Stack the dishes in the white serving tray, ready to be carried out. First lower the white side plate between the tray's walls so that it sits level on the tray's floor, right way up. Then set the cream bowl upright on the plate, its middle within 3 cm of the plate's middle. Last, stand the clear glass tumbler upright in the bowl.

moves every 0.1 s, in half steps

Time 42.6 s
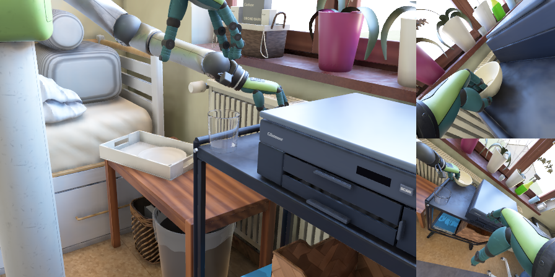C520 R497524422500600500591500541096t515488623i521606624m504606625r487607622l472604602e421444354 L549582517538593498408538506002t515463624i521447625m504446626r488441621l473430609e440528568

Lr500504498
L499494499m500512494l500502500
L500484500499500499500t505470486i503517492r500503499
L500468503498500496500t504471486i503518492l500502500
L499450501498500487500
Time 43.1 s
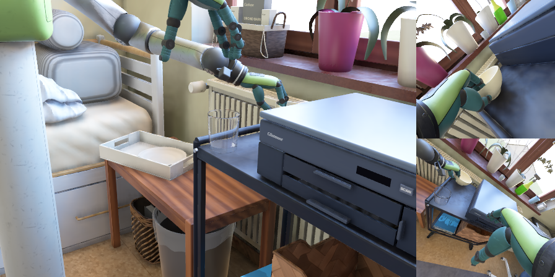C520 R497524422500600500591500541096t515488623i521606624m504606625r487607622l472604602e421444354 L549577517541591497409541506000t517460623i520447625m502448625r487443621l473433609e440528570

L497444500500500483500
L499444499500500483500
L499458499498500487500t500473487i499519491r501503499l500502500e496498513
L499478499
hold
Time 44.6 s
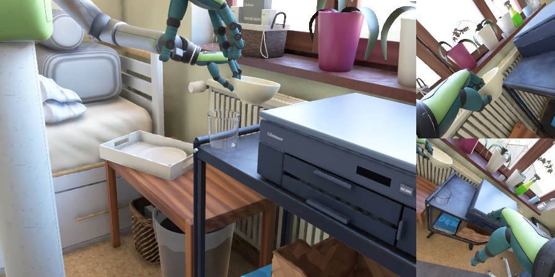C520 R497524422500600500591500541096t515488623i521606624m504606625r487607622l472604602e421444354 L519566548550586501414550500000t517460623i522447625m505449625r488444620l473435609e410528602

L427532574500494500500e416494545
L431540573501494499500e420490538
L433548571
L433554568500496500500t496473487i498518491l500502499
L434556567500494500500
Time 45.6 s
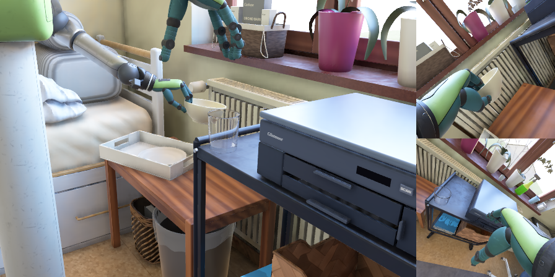C520 R497524422500600500591500541096t515488623i521606624m504606625r487607622l472604602e421444354 L481595586550586505414550492000t516460623i519447625m505449625r488444620l473436608e369526613

L437560567501494499500e447502492
L435558565500494500500
L435556565501494499500
L435556565501494499500t496474487
L435558565501494499500
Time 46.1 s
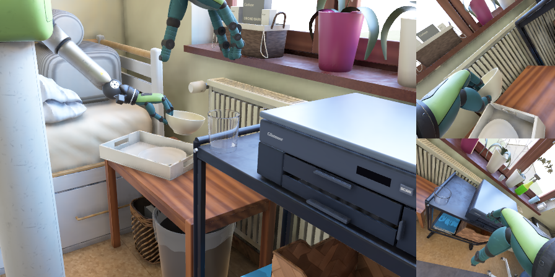C520 R497524422500600500591500541096t515488623i521606624m504606625r487607622l472604602e421444354 L463612604550586508414550487000t516460623i519447625m505449625r488444620l473436608e357526610

L437558567501494499500
L437556564
L438554565500496500500
L442554561500494500500
L461538538e526502505
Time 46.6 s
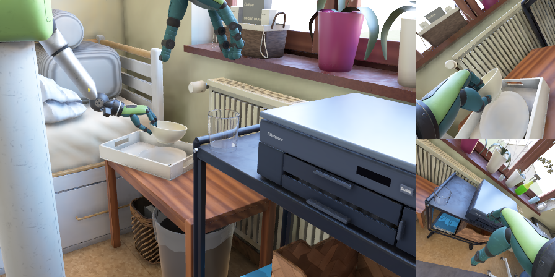C520 R497524422500600500591500541096t515488623i521606624m504606625r487607622l472604602e421444354 L447627621549587510415550484000t516460623i519447625m505449625r488445620l473436608e358527610

L482516516e534490516
L493506507e542484520
L494508500499498499500e554482521
L489504512501498499500t495474487l499500500e561478522
L488502519504498501500e530486512
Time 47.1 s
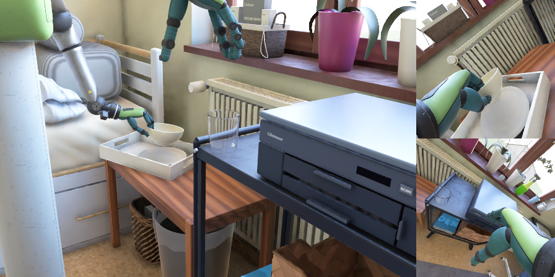C520 R497524422500600500591500541096t515488623i521606624m504606625r487607622l472604602e421444354 L444629624550586511415551483000t516460623i519447625m505449625r488444620l473436608e371523615

L488502513e491502497
L490504505501498501500e477510492
L494500503e486506495
L499498501501500499500
L500498500
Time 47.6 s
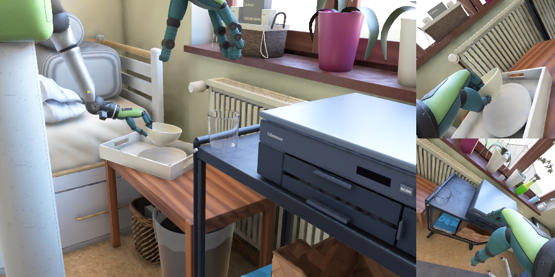C520 R497524422500600500591500541096t515488623i521606624m504606625r487607622l472604602e421444354 L442630626548587512415550483000t515460623i519447625m505449625r488444620l473436609e368523615

hold
hold
L506504497496492499500
L515510492493482499500t494474488
L521512487496472502500
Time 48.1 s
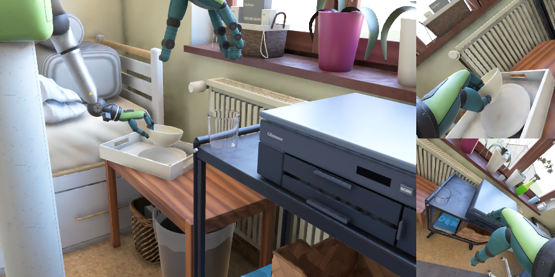C520 R497524422500600500591500541096t515488623i521606624m504606625r487607622l472604602e421444354 L445632625547587513417549473000t515461623i519447625m505449625r488444620l473436609e369525613

L522512485499466504500
L519520485499468504500
L515532490500474503500
L507542493500484500500
L498544496500492500500
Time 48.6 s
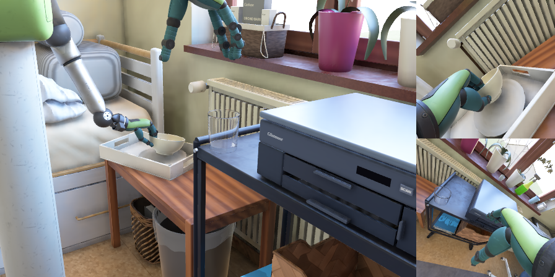C520 R497524422500600500591500541096t515488623i521606624m504606625r487607622l472604602e421444354 L448641622540589522424546454000t515460623i519447625m505448625r488444620l473436609e371534606

L493536496
L491528495
L491522495
L491522495t497481491i501515493m500507496r500501500l499501500
L494516497t498493498i501505499m500503499l499500500
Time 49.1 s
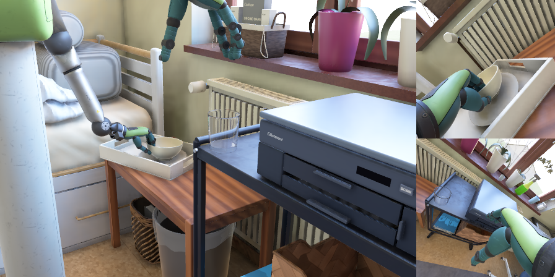C520 R497524422500600500591500541096t515488623i521606624m504606625r487607622l472604602e421444354 L446648621540589523425546454000t515462624i522447625m505449625r488444621l473436609e374540600

L497510497t501500500i499499500m500499500r500499500l500499500
Lt500500499i497498500m500498500r500498500l500498500
L500502500t500499499i499497500m500498500r500497500l500497500
Lt500500499i499497500m500498500r500497500l500497500
Lt500504500i500494500m500493500r500494500l500494500
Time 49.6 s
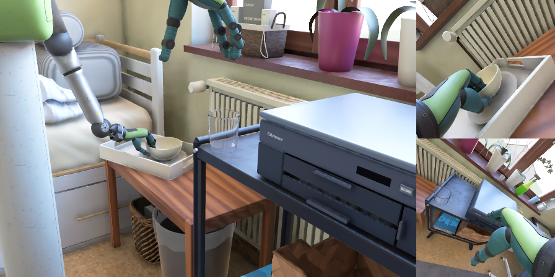C520 R497524422500600500591500541096t515488623i521606624m504606625r487607622l472604602e421444354 L446649621540589523424546454005t515465624i519444625m505446625r488441621l473432609e374541599

L500500500t500512500i500489500m500488500r500490501l500489501
Lt500515500i501489500m500487500r500489501
Lt500511500i501492500r499494501l500495500
Lt500502500i501496500m499495500l500501500
L496486496l500503500
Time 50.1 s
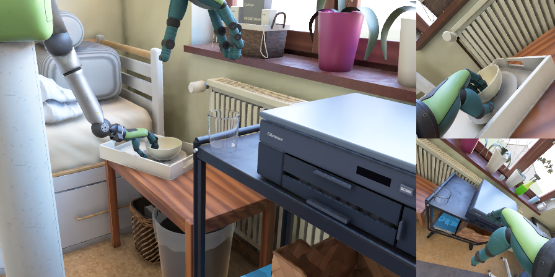C520 R497524422500600500591500541096t515488623i521606624m504606625r487607622l472604602e421444354 L446648621540589523424546454032t515478624i520431625m504431625r487430622l473424609e374541599

L487462490i501499500l500504500
L481438491499502501500l500504500
L486420492497506503500t500501500i501498500m500498500r500498500l500501500e462430560
L499414477497510506500t500507500i500492500m500492500r500492500l500494500e473428557
L519416454497512506500t500513500i500487500m500487500r500488500l500490500e483438544
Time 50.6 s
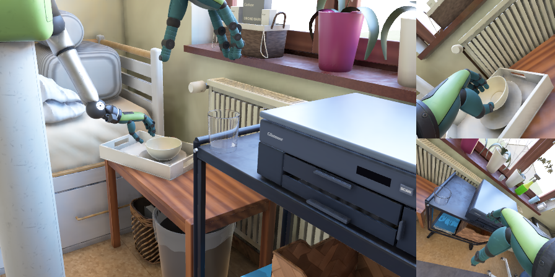C520 R497524422500600500591500541096t515488623i521606624m504606625r487607622l472604602e421444354 L444629616538590520421543457039t515480624i521426625m504426625r487425622l473423609e365526612

L534426435496514507500t500517500i500483500m500484500r501487500l500484499
L539434427496514507500t500518500i500483500m500483500r500484500l499483497
L542438424496514507500t500518500i500484500m500482500r500481500l499484495
L542440424496514507500t500516500i500484499m500482500r500481500l499486494
L543436422497514506500t500513499i500488499m500487500r500489499
